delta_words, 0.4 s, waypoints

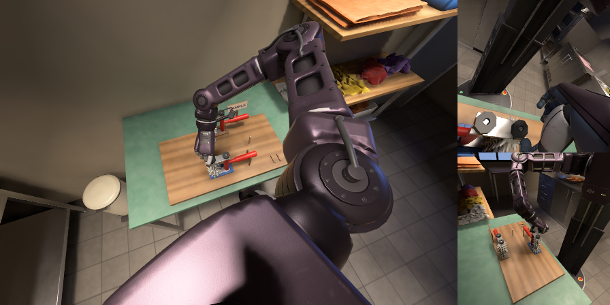R -63 527 268, 0 100 0, -11 0 -99, 33, tips 13 8 92, 12 71 93, 6 37 62, -8 34 56, -18 33 50. Base. Head -39 62. Camera 712, 0 88 47, 100 0 0

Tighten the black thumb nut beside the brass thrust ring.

R right 9 up 61 near 27 tipaway 0 open 1t500500500i500500500m500500499r500500499l500500500 B500500500
